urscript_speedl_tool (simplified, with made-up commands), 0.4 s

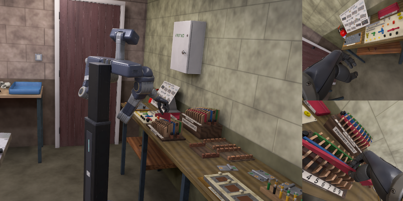R 137 544 2041, 18 96 -21, 94 -10 33, 4, tips 15 37 124, 23 55 125, 5 55 125, -10 42 56, -22 42 51. L -419 421 2423, 0 100 0, -60 0 -80, 17, tips 15 -31 124, 24 -63 126, 6 -63 125, -10 -40 66, -21 -39 60. Base. Camera 710, 2 22 98, 100 -7 0

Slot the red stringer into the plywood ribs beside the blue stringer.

right: speedl(in_tool([0.039, -0.015, 0.069, 0.00, 0.00, 0.00]), a=5)
right: rq_move(255)
right: set_thumb([0.000, 0.000, 0.000])
right: set_index([0.000, 0.000, 0.000])
right: set_middle([0.000, 0.000, 0.000])
right: set_ring([0.000, 0.000, 0.000])
right: set_little([0.000, 0.000, 0.000])
left: speedl(in_tool([0.000, 0.000, 0.000, 0.00, 0.00, 0.00]), a=5)
left: rq_move(210)
left: set_thumb([0.000, 0.000, 0.000])
left: set_index([0.000, 0.000, 0.000])
left: set_middle([0.000, 0.000, 0.000])
left: set_ring([0.000, 0.000, 0.000])
left: set_little([0.000, 0.000, 0.000])
set_base([0.000, 0.000, 0.000])
